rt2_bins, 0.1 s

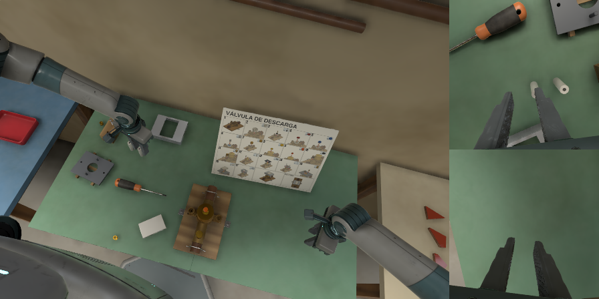R 427 -434 148, 0 0 -100, 99 -12 0, 31. L 509 251 91, 0 -1 -100, 17 99 -1, 34. Base. Camera 165 -131 1037, 45 8 -89, 36 -93 10

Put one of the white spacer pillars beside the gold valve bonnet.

0 128 128 128 128 128 128 194 128 129 128 128 128 128 186 128 128 128
